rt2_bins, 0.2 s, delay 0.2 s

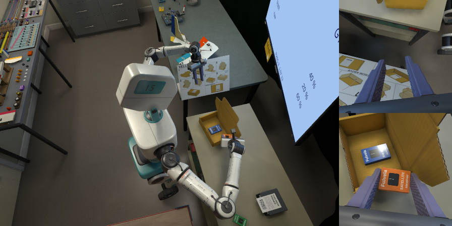R 478 -179 124, 31 53 -79, 87 -50 0, 58. L 498 256 219, 4 -29 -96, -99 -16 1, 40. Base. Camera -8 -513 1303, 16 49 -86, 91 -41 -7

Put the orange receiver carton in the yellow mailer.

0 122 165 129 128 129 154 150 128 128 128 128 128 128 175 128 128 128
